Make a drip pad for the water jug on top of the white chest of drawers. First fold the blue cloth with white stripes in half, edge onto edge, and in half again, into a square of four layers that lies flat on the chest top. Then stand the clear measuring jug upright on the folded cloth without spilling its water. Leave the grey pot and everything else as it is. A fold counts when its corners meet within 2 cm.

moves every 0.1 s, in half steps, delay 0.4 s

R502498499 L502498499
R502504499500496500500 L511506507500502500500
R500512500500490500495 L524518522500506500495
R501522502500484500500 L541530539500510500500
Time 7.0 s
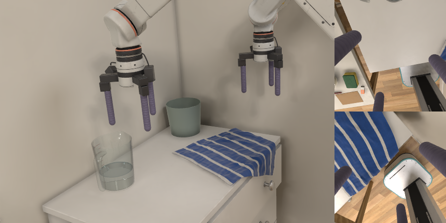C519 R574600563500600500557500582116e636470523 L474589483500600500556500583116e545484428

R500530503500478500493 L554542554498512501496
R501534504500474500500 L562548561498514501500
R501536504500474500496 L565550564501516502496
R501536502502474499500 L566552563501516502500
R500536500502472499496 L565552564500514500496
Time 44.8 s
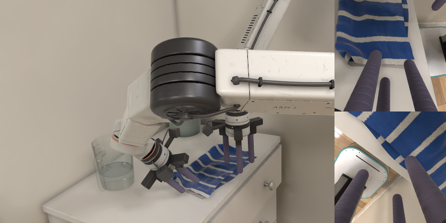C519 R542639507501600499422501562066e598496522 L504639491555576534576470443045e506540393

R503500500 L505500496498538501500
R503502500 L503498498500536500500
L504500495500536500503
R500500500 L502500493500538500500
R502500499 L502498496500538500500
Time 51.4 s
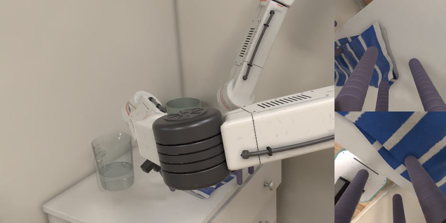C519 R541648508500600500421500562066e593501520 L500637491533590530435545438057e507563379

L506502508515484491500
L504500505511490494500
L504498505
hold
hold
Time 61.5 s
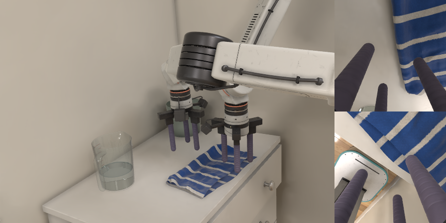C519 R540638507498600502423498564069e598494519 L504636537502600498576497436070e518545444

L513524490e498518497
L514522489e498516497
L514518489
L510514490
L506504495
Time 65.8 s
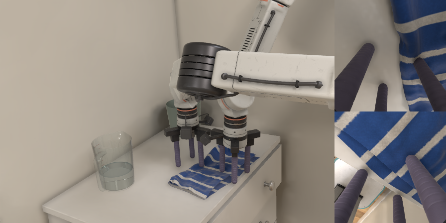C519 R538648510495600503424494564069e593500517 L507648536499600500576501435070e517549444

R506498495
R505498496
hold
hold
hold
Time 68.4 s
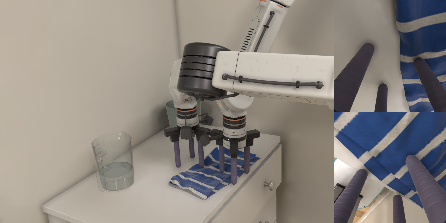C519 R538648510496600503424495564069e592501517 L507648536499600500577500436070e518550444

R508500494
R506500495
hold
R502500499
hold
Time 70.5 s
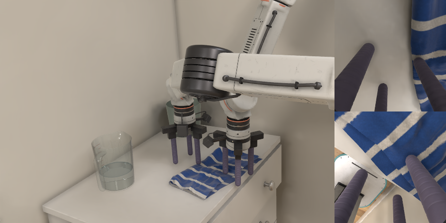C519 R540648507496600504424495564069e592500515 L506647539500600501573501432070e518550446

hold
L506496495500502500500
L508494491e496506495
L511494489e495504494
L513496487e495504494
R502500499 L514498489e497500492
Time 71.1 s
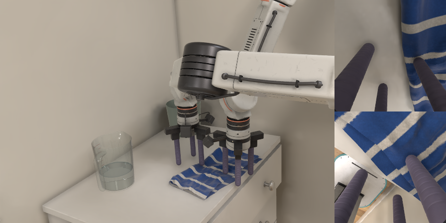C519 R540648507496600504424495564069e592500515 L508647537500600501573501432070e518549444

L513502487
L510502490
L508504494
L505504496
L503506498
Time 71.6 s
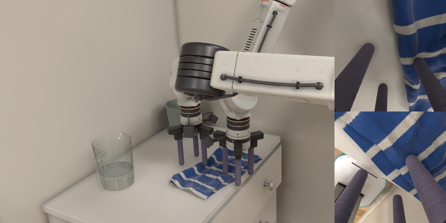C519 R540648507496600504424495564069e592500515 L511646534500600501572501431070e516548441

L502506499
hold
hold
hold
R502492499500502500500
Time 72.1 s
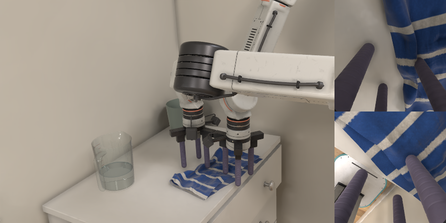C519 R540648507496600504424495564069e592500515 L512648533500600501572501431070e516548441

R500484500498504501500 L502504499
R495484506498506501500
R491490512500508500500
R492498509
R494506505500502500500
R498510504500502500500 L502504499500500500500
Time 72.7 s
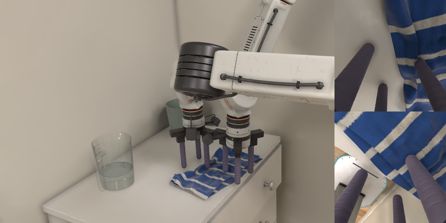C519 R540646508496600503425495566069e594499515 L512648533500600500572500431070e516549441

R500510503
R502508499
hold
R505500496
R505502494
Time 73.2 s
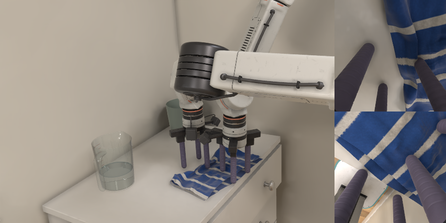C519 R538648510496600503428495569069e592501516 L512648533500600500572500431070e516549441

R507500492
R510500490
R510502490
R510500490
R510500490
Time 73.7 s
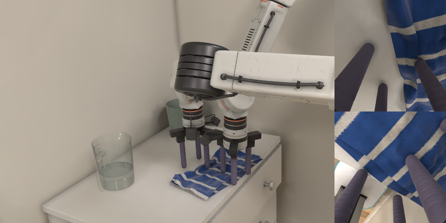C519 R539648509496600504428495569069e592501515 L512648533500600500572500431070e516549441

R508500491
R508500494
R506500495
hold
hold
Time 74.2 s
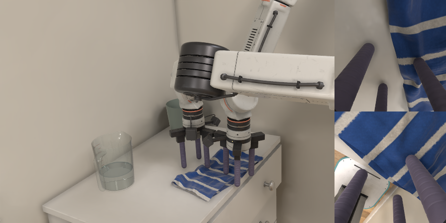C519 R540648506496600504428495569069e592500513 L512648533500600500572500431070e516549441

hold
R503504500 L502506499500500500500
R503504500500500500495 L502506499500500500494
R501504502 L503506498
R500504500499500498490 L503506498500500500489
R500504503 L503506498
R501504502499500498494 L503506498500500500494
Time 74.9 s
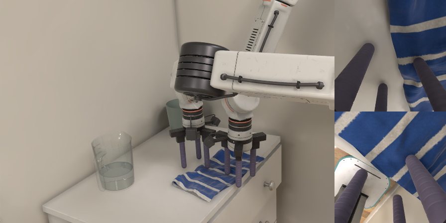C519 R541648505496600504428494569069e592499512 L512648533501600500572500431070e516549442

R500504503 L505506496
R501504502500500500494 L502506496500500500494
R500504503 L504506495
R500504500499500498494 L503506498501498502494
R498504501 L503506498
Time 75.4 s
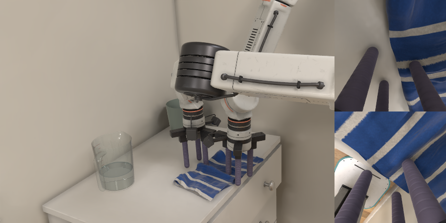C519 R540648506496600504428495569054e592500513 L512648533501600499572499431054e516549442

R501504502499500498494 L502506496498500501494
R500504503 L502506496
R501504502500500500495 L502506496500500500495
R500504503 L504506495
R500504500499500498494 L502506496500500500494
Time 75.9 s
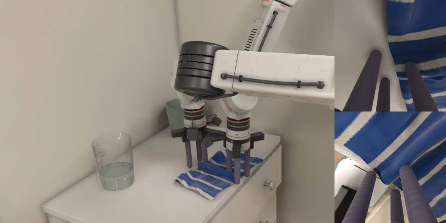C519 R540648507496600503428495569038e592500513 L513648532501600500573499431038e516548441

R500504503 L502506496
R501504502500500500494 L503506498498500501494
R500504503 L505506496
R500504500499500498492 L504506495500500500494
R500504500 L504506495
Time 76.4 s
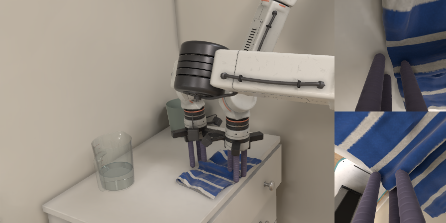C519 R539648507496600503428495569026e592500514 L514648532502600499573498431026e516548441

R501504502500500500496 L502506496500500500495
R500504503 L504506495497500500500
hold
L503506498
hold
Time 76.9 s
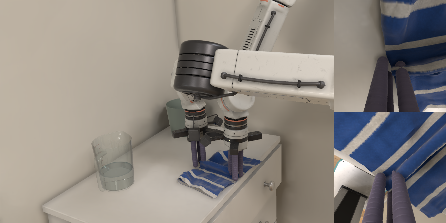C519 R538648508496600503428495569010e592501514 L514648531502600499573498431012e516548440

hold
R500494500504498502495 L504496495495500496495
R498482501506498505495 L502482493491500492489
R498458497503496508495 L499456488489496493500e504494505
R499436493499490508500 L494434482490490497500
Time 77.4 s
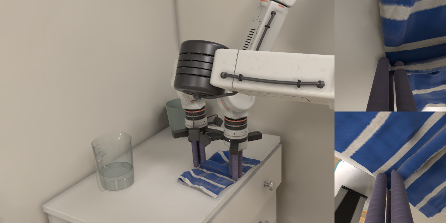C519 R538648508496600503428495569010e592501515 L514648531502600498573497431011e516548441

R499426493498484507500 L490424477493486501500
R498426491494480505500 L489426473492482503500
R497430492492476503500 L484432467492474503500
R496438495494470502500 L481438462492468503500e496462475
R496450495494464502500 L481448459494466502500
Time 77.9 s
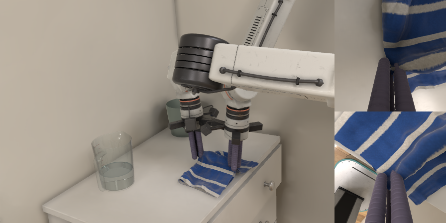C519 R537636507489599505423489563009e600491513 L513636527507599490577489437009e516541440

R495458494494462502500 L483458458494464502500
R496466495496464501500 L484464457494464502500
R498470497496464501500 L484468457494464502500
R498472497496466501500 L485472461496466501500
R498474497496470501500 L487476467496470501500
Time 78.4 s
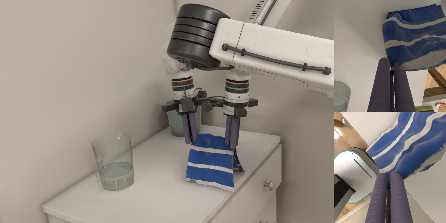C519 R536620505487599495408489537009e611487530 L508620517507599487592489464009e515528431

R500482497496478501500 L489480473496476501500e498494484
R500486497497484502500 L494484479497484500500e496500488
L499492488499492498500
R502496499500498500500
L502500499
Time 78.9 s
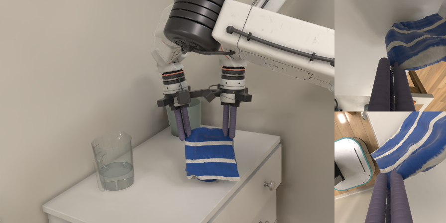C519 R535613505488599487401490509009e616491542 L503613507510598486599489493009e515521423

hold
hold
hold
hold
hold
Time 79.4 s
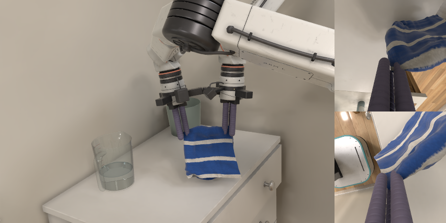C519 R535612505489598486401489505009e616491543 L503612506511598485599488497009e515521422

hold
hold
hold
Re491492479
Re490480457
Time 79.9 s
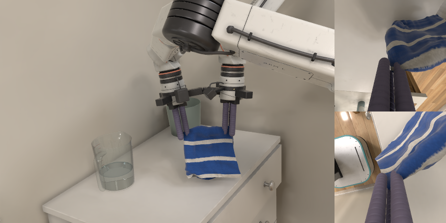C519 R535612505489598486401489506009e616491543 L503612506511598485599488497009e515521422

Re490480455
Re490484457
Re488486459
Re488488459
R503500500e488490459
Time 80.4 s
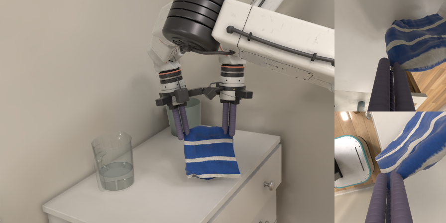C519 R535612505489598486401489506009e615487536 L503612506511598485599488497009e515521422

Re488492459
Re489494460
hold
hold
R501498502
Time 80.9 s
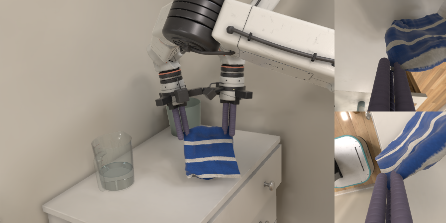C519 R535612505489598486401489506009e614482523 L503612506511598485599488497009e515521422

hold
hold
hold
hold
hold
